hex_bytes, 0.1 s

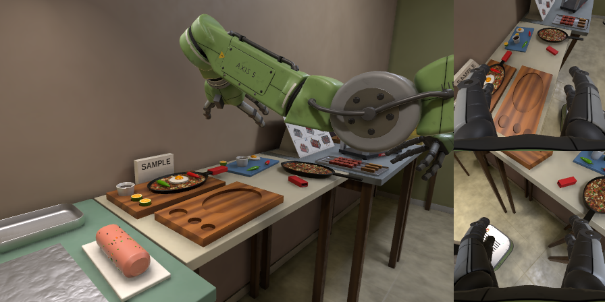R 560 234 837, -76 65 0, -4 -5 100, 126, tips 18 -74 147, 18 74 147, -18 74 147, -18 -74 147. L 24 74 733, 25 58 78, 93 9 -36, 126, tips 18 74 147, 18 -74 147, -18 -74 147, -18 74 147. Base. Camera 365, 0 23 97, 100 -1 0

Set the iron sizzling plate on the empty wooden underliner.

8008008008008008000008008008008008008008008008008008008008028047FE8008008000008008008008008008008008008008008008009367B67AA
